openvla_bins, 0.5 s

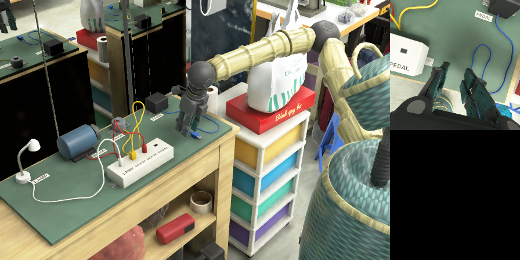R -27 -13 1703, -20 68 70, 68 -41 60, 36. Base. Camera 1059, 1 -82 -58

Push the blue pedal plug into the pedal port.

143 124 165 94 149 96 88 128 128 128
